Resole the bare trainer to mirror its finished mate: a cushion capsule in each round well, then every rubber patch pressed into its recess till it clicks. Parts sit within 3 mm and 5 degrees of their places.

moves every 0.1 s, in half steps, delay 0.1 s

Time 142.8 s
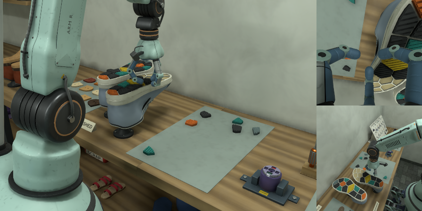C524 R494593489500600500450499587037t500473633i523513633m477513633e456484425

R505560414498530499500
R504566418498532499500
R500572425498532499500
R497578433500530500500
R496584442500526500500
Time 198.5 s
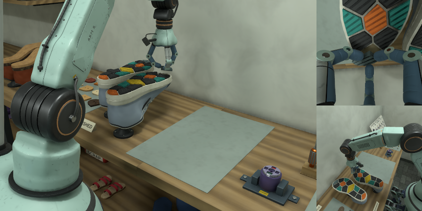C524 R506589532500600500475500597023t500480632i516509632m483511632e470500457

hold
hold
hold
R500504500500498500500i497499498
R498510499500494500500
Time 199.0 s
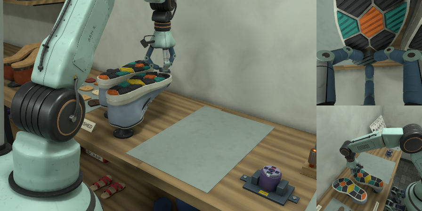C524 R505591532500600500475500597024t500479633i516509632m483511632e470501457

R498512499
R500512500
R500508500
R500506500t500503498i497499499m505496496
Rt500501500i499500500m502499499
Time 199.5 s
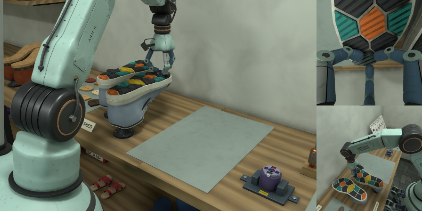C524 R505594532500600500472500596024t500479633i516509632m483511632e470501458

Rt500499500i501501500m499501500
Rt500497500i503501500m497501500
hold
Ri502501500m499501500
hold
R500494500
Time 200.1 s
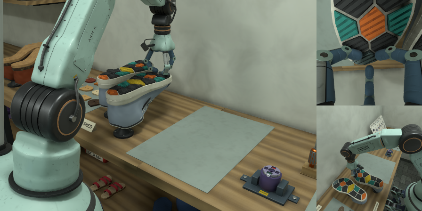C524 R505594532500600500472500596029t500477632i519510632m480512632e470501458

R501488498t500506500i496499500m504497500
R503488499
R503492499i496498500m504497500
R503496499t500504500i496498500m504497500
R504498498t500503500i496498500m504497500
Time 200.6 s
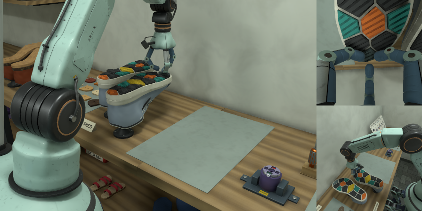C524 R505592532500600500472500596020t500482632i516509632m484510633e470501457

R506500499t500503500i496498500m504497500
R504504501t500504500i496498500m504497500
R503506499t500504500i496498500m504497500
R503508499t500504500i496498500m504497500
R503510499t500504500i496497500m505498500
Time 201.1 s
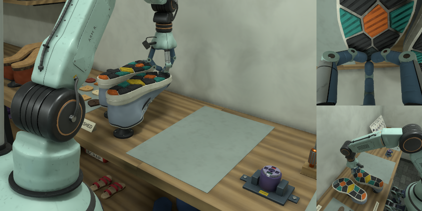C524 R506592532500600500472500596008t500488633i510506632m490506633e471501457

R500514500t500505500i496497500m505498500
R500518500t500505500i496497500m504498500
R498522499t500505500i496498500
R498532499t500502499i496498498m504498498
R500538500t500504497i493496495m507496495
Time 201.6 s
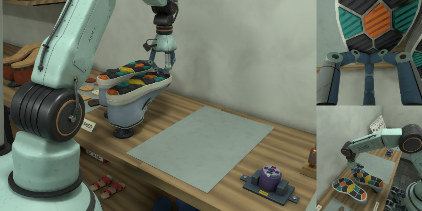C524 R507594532500600501472499596000t500492633i507504633m493504633e471502458

R500538500t500506496i491495494m509494494
hold
R500536500
hold
R499530502
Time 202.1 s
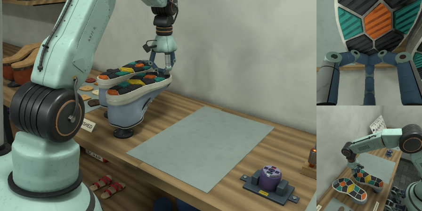C524 R507595532501600501473499596000t500493630i506503630m494504630e471502458

R499510502t500501500i497498499m504497499
R497488501t500496502i503502501m497501501
R498478499t500480502i517510502m483510502
R501472498t500475505i526516509m474515508
R502460497t500476507
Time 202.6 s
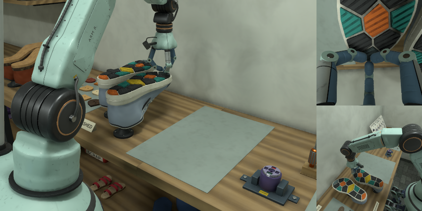C524 R507591531500600500472500596029t500476634i519511634m481511634e471501457

R506444494
R509432487
R515428478i502501500
R522430471m499501500
R526436465
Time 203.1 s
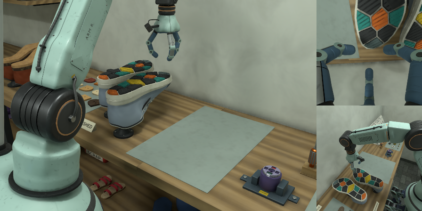C524 R509575528500600500472500596059t500463639i533519640m468518640e469498453

R532442456
R534452453
R532464456
R526476465
R520486475
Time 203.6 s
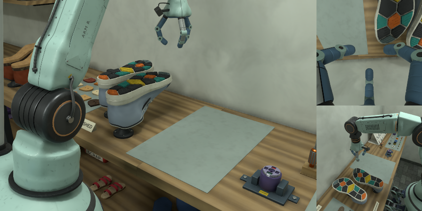C524 R518562516500600500473500596059t500462639i533519640m467519640e469493445

R513494485
hold
R501500498
hold
hold
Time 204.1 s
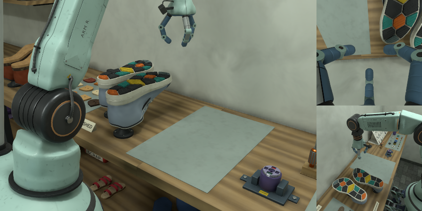C524 R520560513500600500473500596059t500462639i533519640m467519640e469492443

hold
hold
hold
hold
hold
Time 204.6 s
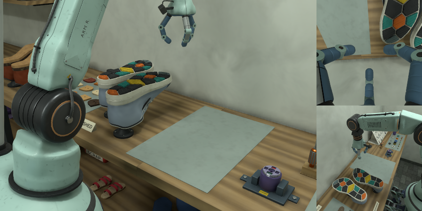C524 R520560513500600500473500596059t500462639i533519640m467519640e469492443

done
